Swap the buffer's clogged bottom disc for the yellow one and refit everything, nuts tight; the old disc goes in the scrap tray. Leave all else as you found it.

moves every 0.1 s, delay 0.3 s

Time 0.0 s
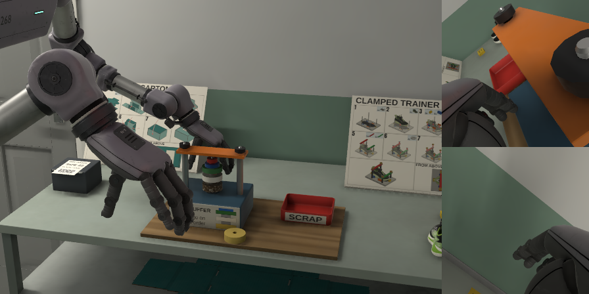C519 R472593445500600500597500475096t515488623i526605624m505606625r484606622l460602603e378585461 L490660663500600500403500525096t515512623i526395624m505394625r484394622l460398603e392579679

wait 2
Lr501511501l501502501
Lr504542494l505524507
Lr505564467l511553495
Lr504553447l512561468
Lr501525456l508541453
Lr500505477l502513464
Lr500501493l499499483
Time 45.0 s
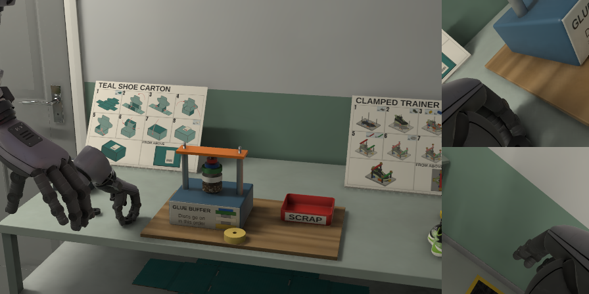C519 R437593449500600500597500475096t515488623i526605624m505606625r484606622l460602603e342585464 L433687635500600500443500418022t515471624i522435625m505435625r488457555l472460551e347600623

Lt501497500i500502500m500501500
Lt500501500i500499500m500499500
hold
Li500499500m500499500
Lt500501500i500499500m500499500
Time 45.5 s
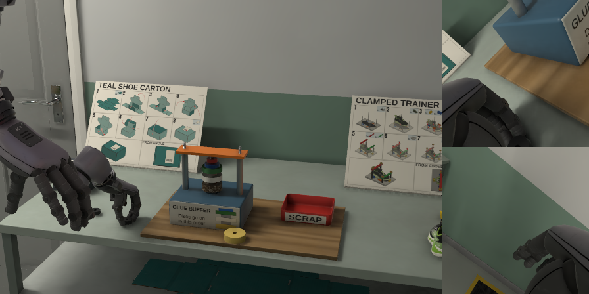C519 R437593449500600500597500475096t515488623i526605624m505606625r484606622l460602603e342585464 L433687635500600500443500418023t515473625i522434625m505435625r488457555l472460551e347600623

Lt500503500i500496500m500496500
Lt500508500i501493500m500492500r500501503l500501503
Lt500510500i501490500m500490500r500501505l501502505
Lt500511499i501489500m500489500r500501505l501502506
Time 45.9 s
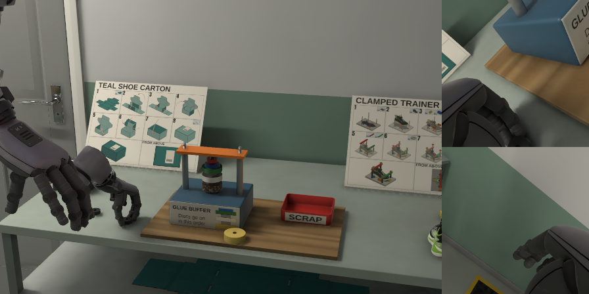C519 R437593449500600500597500475096t515488623i526605624m505606625r484606622l460602603e342585464 L433687635500600500443500418026t515474625i522432625m505433625r488457555l472460551e347600623

Lt500511500i501489500m500489501r500501505l500501505
Li501493500m500493500r500501505
Lm500496500r500501505l500500502
Lr500501503
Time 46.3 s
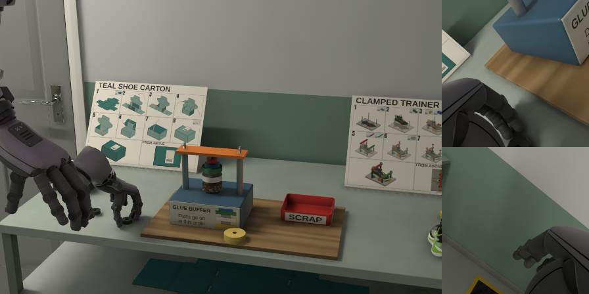C519 R437593449500600500597500475096t515488623i526605624m505606625r484606622l460602603e342585464 L433687635500600500443500418049t515485624i523421625m505421625r488458560l473462556e347600623

L500498500r500501502
L500490500
L500479500
L502465500501498500500
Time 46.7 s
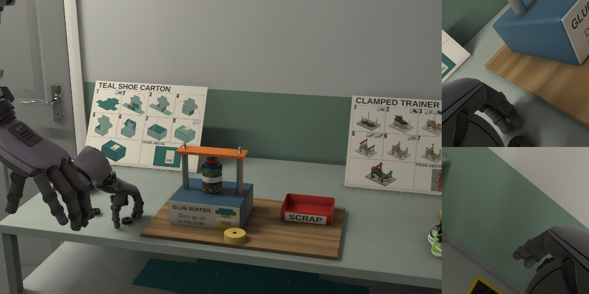C519 R437593449500600500597500475096t515488623i526605624m505606625r484606622l460602603e342585464 L433687635500600500443500418060t515491625i524416625m505416625r489460566l473462559e347600623

L505454500501496500500
L509449501500495500500
L514446501500494500500
L519446502500494500500
